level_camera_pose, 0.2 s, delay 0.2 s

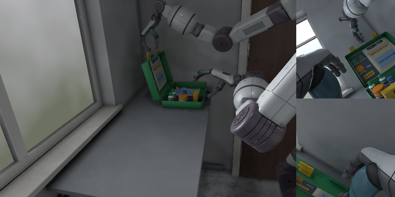R 9 213 1469, 22 97 -8, -92 23 31, 36, tips 21 30 153, 30 86 155, 6 86 155. L 263 396 1123, -67 65 37, 56 76 -31, 96, tips 22 1 153, 29 -116 155, 6 -116 155. Base. Camera 560, -3 36 93, 100 9 0
R502553617522597492408523531036t500500500i500500500m500500500 L566599531433565537556576469096t500500500i500500500m500500500 B500500500

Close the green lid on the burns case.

R499558618523597493408524530036i500499500
